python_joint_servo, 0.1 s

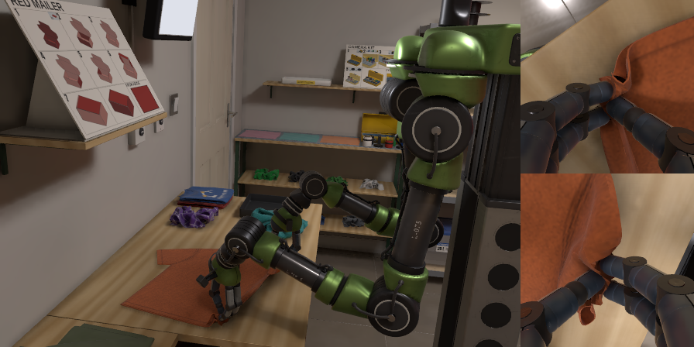R joints -9 -20 135 6 -76 171, 379 -164 68, 0 0 -100, -95 -32 0, 0, tips 0 -10 145, 12 3 147, -12 3 146. L joints -11 -1 111 17 -75 155, 495 108 31, -1 0 -100, 79 -61 -1, 0, tips 0 7 145, 12 -4 146, -12 -4 147. Torso joints 582. Base. Camera 266 1129 678, 14 -95 -27, -99 -16 4
right.servo_j([-0.149, -0.345, 2.362, 0.113, -1.328, 2.982])
right.gripper.move(0.000)
right.move_thumb(0.000, -0.010, 0.145)
right.move_index(0.012, 0.003, 0.147)
right.move_middle(-0.012, 0.003, 0.146)
left.servo_j([-0.192, -0.011, 1.945, 0.300, -1.309, 2.699])
left.gripper.move(0.000)
left.move_thumb(0.000, 0.007, 0.145)
left.move_index(0.012, -0.004, 0.146)
left.move_middle(-0.012, -0.004, 0.147)
torso.move(0.582)
base.move(0.000, 0.000, 0.000)

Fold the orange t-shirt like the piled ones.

right.servo_j([-0.133, -0.272, 2.352, 0.117, -1.392, 2.982])
right.move_thumb(0.000, 0.012, 0.133)
right.move_index(0.012, -0.015, 0.137)
right.move_middle(-0.012, -0.013, 0.138)
left.servo_j([-0.195, 0.003, 1.942, 0.282, -1.313, 2.730])
left.move_thumb(0.000, -0.015, 0.133)
left.move_index(0.012, 0.013, 0.138)
left.move_middle(-0.012, 0.014, 0.137)
